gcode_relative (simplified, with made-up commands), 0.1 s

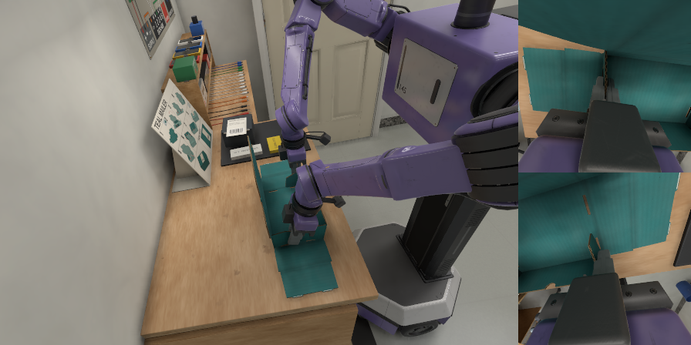R 439 -35 47, 0 -1 -100, -4 -100 1, 0. L 500 175 24, 29 -1 -96, -7 -100 -1, 7. Base. Camera 551 579 642, 0 -74 -67, -98 13 -15

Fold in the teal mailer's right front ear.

T1 G91 G1 X-5.2 Y9.3 Z0.0
T2 G91 G1 X0.0 Y0.0 Z0.0 A0.0 B0.0 C0.0 S4.5
